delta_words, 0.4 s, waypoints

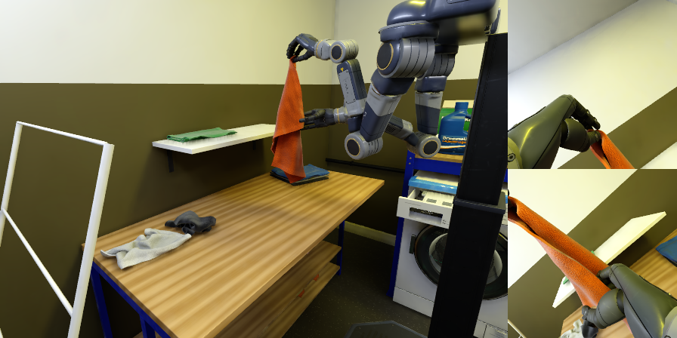R 179 112 1080, -94 20 -29, -29 0 96, 28, tips 15 26 124, 21 69 125, 4 68 125, -12 68 121, -28 71 110. L 162 -125 1111, -51 44 74, 26 90 -36, 0, tips 14 -36 125, 21 -52 126, 4 -50 126, -13 -47 122, -28 -49 109. Base. Camera 1354, -1 28 96, 100 3 0

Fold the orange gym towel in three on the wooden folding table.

R right 3 away 2 tipaway 0 close 11t500505500i500494500m500493500r500492500l501490500 L right 1t505469486i498521490m501509495l500500500
